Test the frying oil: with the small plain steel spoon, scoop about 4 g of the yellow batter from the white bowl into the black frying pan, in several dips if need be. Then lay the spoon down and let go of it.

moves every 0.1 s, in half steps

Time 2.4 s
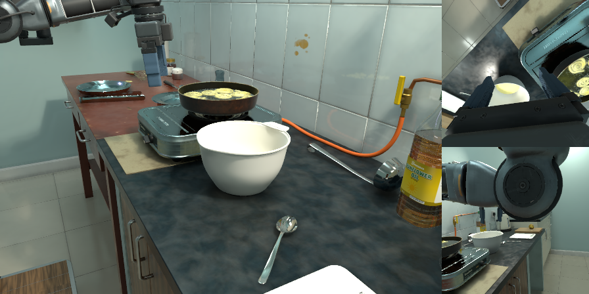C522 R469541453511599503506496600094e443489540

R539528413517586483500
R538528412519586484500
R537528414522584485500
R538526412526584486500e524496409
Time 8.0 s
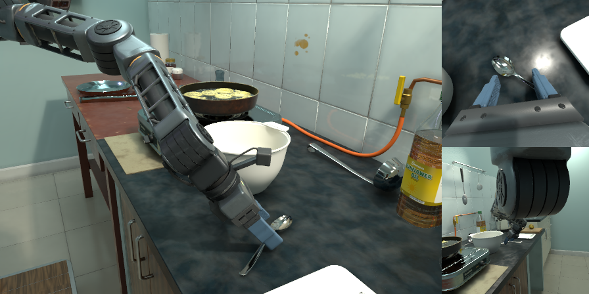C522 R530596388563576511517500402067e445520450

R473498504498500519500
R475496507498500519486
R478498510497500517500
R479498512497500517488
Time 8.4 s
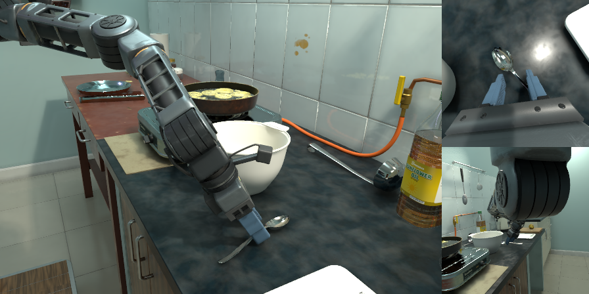C522 R525596389552585509517500401040e447517453

R481498511499500516500
R486496513498500514492
R489496510497500512500
R492496510498500510500
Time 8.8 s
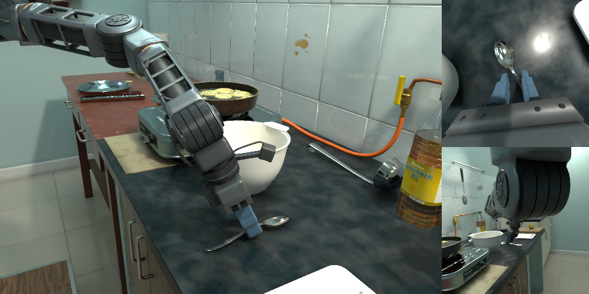C522 R522596391543590507517500401028e448517457

R494496507499500507500
hold
hold
hold
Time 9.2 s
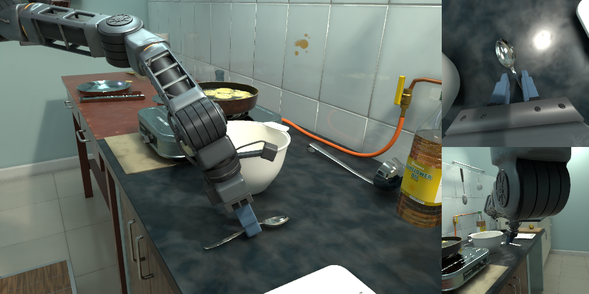C522 R522596392541591507517500401028e449517457

R496498495502492499500
R492498488502484499500
R486498484500474500500
R484496490499470498500
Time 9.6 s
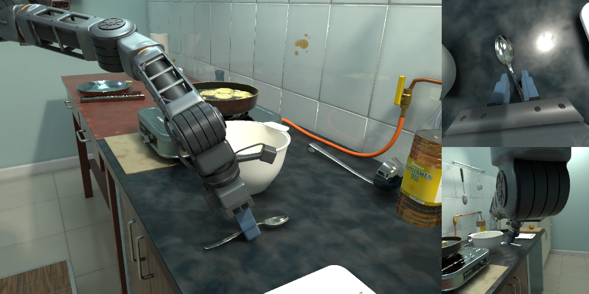C522 R521596390540591512527500404028e446519452

R483496492501470497500
R485496496502476499500
R490496498500486500500
R496496502500494500500
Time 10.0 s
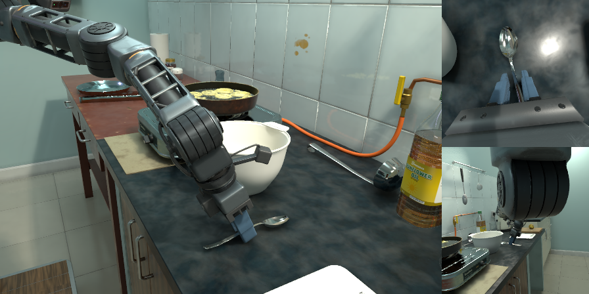C522 R519597388538591519543500410028e442520445

hold
R496496500
hold
hold
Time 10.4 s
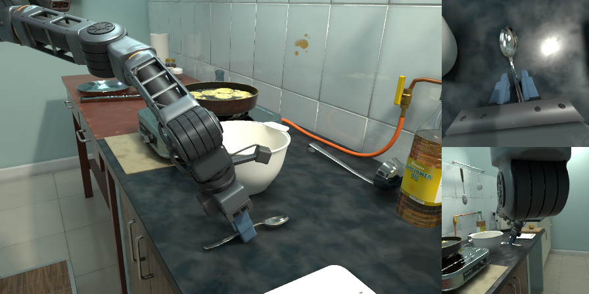C522 R519596388538591519544500410028e442520445

hold
R498496501
R500496500494500496492
R502494499485498492500e525478544
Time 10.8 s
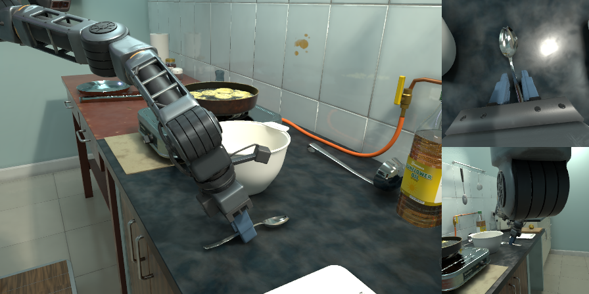C522 R519597388539590518544499410028e443520446

R505492502477496489500
R503494501474498488500
R501498502480498490500
R498498501489500494494
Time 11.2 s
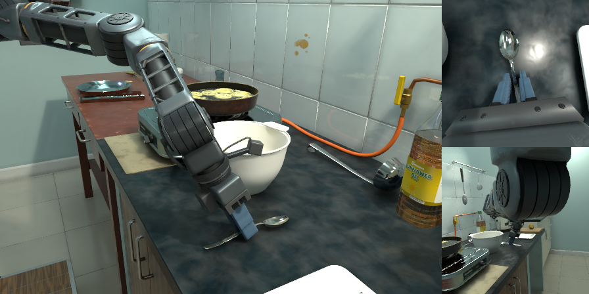C522 R520597389546589505545481413020e449516458

hold
R498496501500500500500
hold
R498496501500500500494
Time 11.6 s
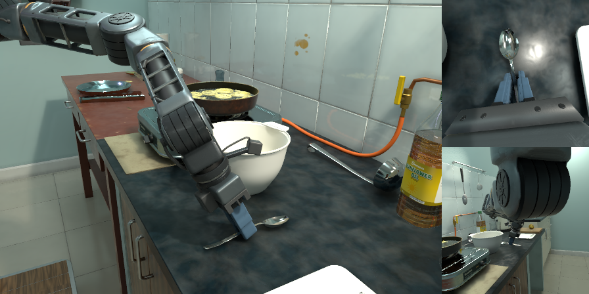C522 R519597388546589503545480413011e449516459

hold
R498496501500500500497
hold
hold
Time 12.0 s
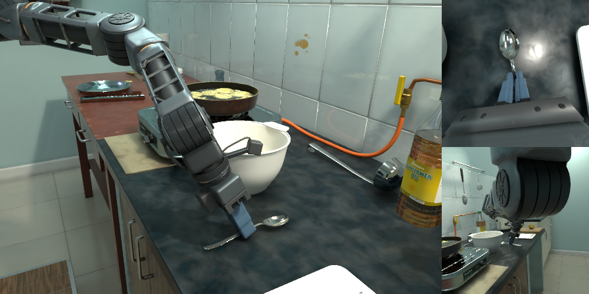C522 R520597389546589503545480413007e449516459

hold
R498496501500500500497
hold
hold
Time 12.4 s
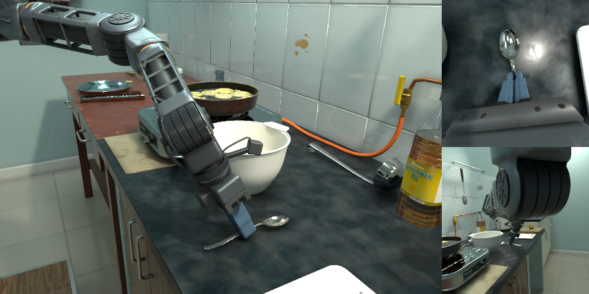C522 R520597389546589503545480413007e449516459

hold
hold
hold
hold
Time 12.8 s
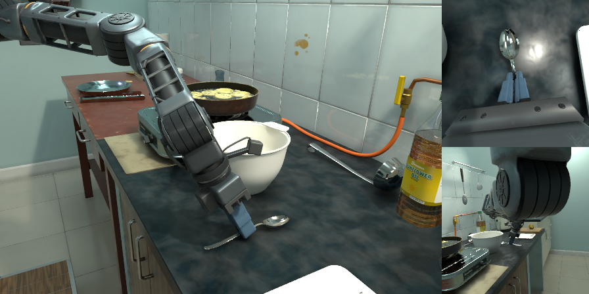C522 R520597389546589503545480413007e449516459

R498484501
R499466503
R498438505499498503500
R494416507500496504500
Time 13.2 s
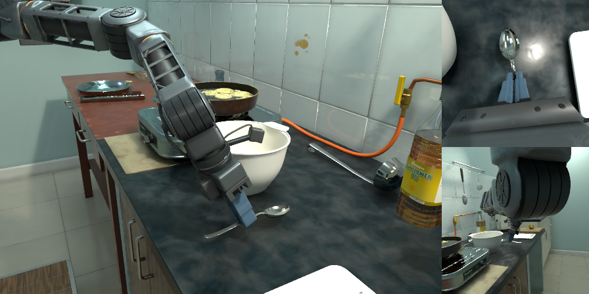C522 R520589389545589503546480413007e450513461

R493394514499494507500
R492382521498492510500e508428523
R492378530497490512500e506426528
R488386536498488514500e504436531
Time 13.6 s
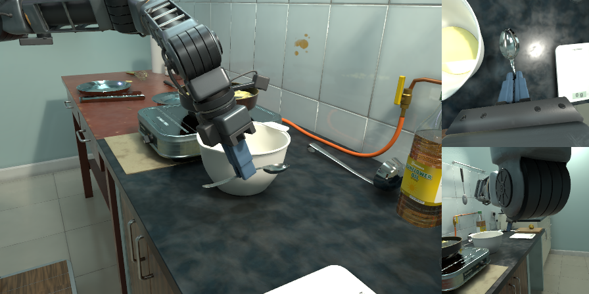C522 R518569393539592504551482416007e452499466

R489404556495484522500e506452546
R485424571493478528500e507466558
R480450591489472534500e511480576
R476472604487470539500e513494589
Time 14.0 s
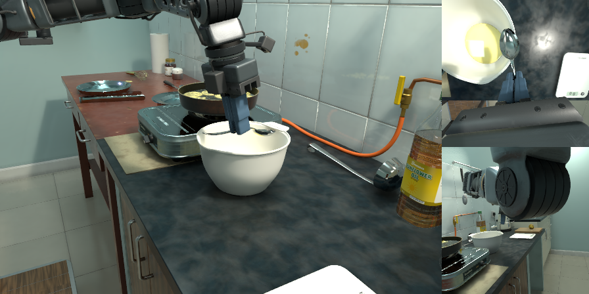C522 R515552410518598503568490428007e453491478

R477492603486472537500e511508590
R480502591488474532500e507516581
R486508564492482521500e503514558
R490508540495490513500
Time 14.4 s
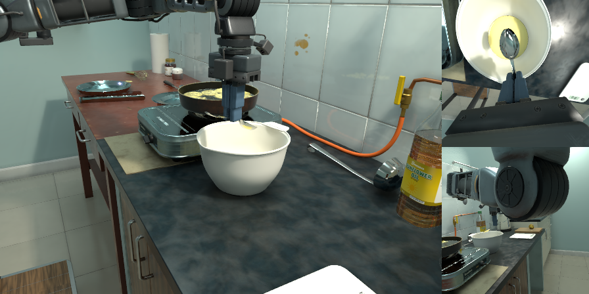C522 R512553425499600497579499439007e455493495

R493506519
hold
hold
R498496501
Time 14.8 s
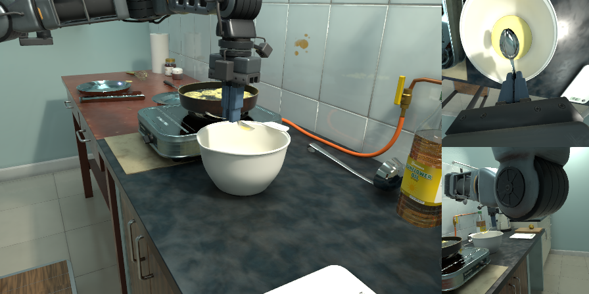C522 R511554427497600496580500440007e455494497

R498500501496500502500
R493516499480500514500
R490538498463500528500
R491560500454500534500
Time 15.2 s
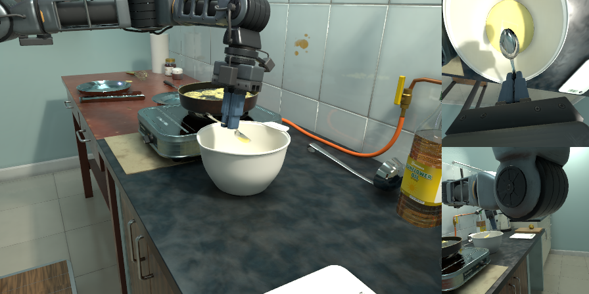C522 R510558427487598483580500440007e456501501

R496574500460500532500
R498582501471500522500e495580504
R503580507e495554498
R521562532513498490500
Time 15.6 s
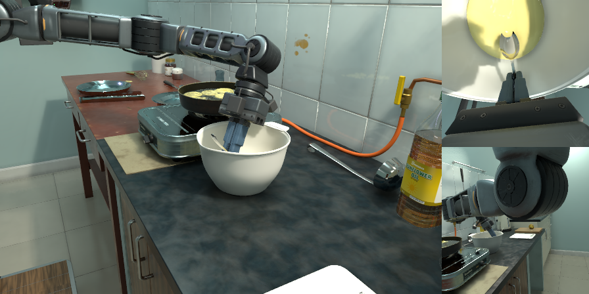C522 R511577428473589463580500440007e455517502

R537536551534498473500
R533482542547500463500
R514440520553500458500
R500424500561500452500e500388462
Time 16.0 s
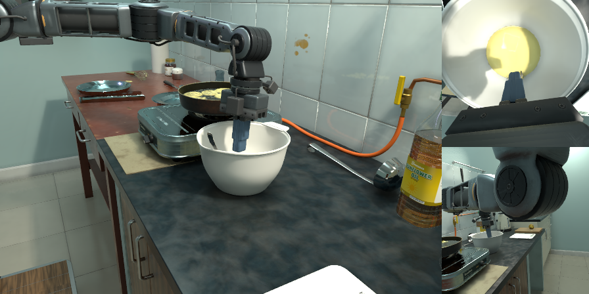C522 R516573435498600496581499441000e456508501

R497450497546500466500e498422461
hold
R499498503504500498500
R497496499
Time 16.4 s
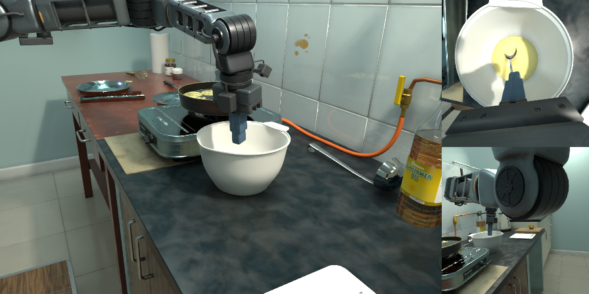C522 R516569435509599511580500440000e455498497

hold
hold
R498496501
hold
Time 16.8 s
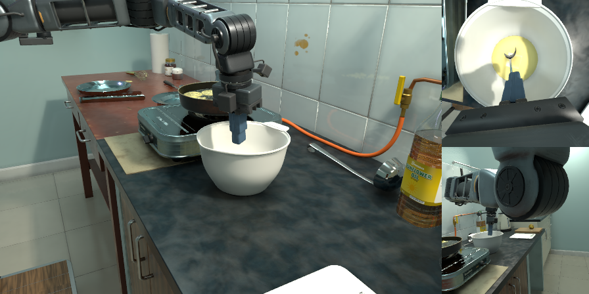C522 R516569435508599511580500440000e455498497

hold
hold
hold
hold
